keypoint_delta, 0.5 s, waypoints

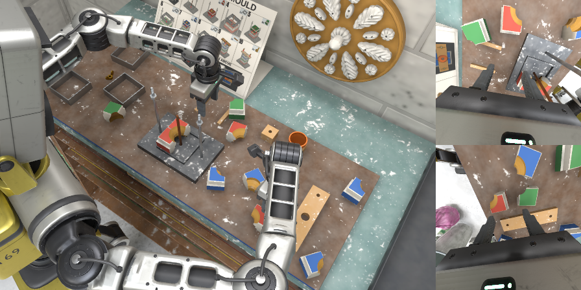R 144 914 426, 0 100 0, 58 0 81, 59. L -24 905 724, 0 100 0, -50 0 -87, 59. Base. Camera 1893, 0 84 54, 100 0 0

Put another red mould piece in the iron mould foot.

R484532474501500499499500501 L570538471508501498492499506 B500500500
